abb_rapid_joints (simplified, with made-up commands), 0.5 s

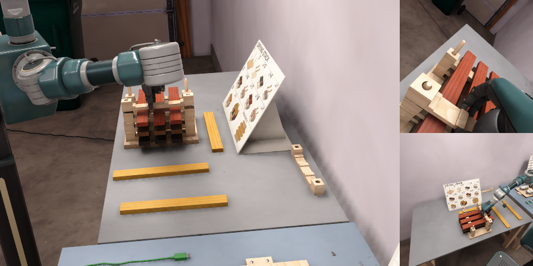R joints 106 45 -112 126 82 -38 17, 418 10 152, 1 0 -100, 37 93 1, 22, tips 16 30 124, 24 67 125, 5 67 124, -10 43 56, -22 42 51. Torso joints 666. Base. Camera -92 -1406 796, 39 80 -46, 89 -46 -5
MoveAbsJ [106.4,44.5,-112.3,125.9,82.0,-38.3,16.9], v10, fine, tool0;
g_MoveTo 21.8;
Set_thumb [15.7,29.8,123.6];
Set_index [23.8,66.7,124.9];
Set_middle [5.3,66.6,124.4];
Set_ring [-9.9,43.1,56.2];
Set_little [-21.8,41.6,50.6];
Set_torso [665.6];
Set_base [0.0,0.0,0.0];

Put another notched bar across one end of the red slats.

MoveAbsJ [105.0,44.4,-112.8,125.7,79.6,-37.6,17.7], v30, fine, tool0;
g_MoveTo 7.1;
Set_thumb [16.7,38.3,121.1];
Set_index [23.3,61.6,123.8];
Set_middle [5.3,62.0,123.4];
Set_ring [-10.0,42.8,56.1];
Set_little [-21.1,40.8,51.2];
